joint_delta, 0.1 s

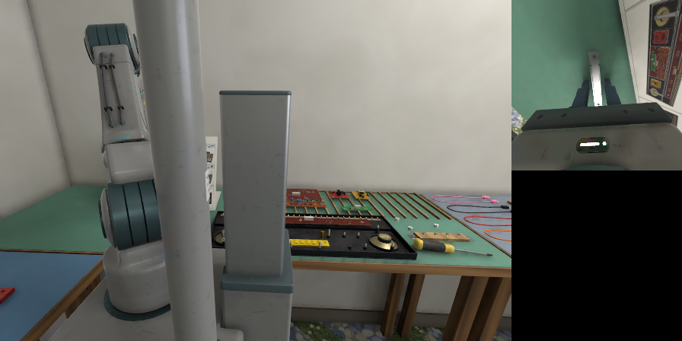R joints 56 35 -13 121 18 26 -72, 228 -396 12, 1 -1 -100, -19 -98 1, 28. Torso joints 492. Base. Camera -166 383 445, 6 -95 -30, -100 -6 1

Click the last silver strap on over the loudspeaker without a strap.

R500501500499501500502499 B500500500
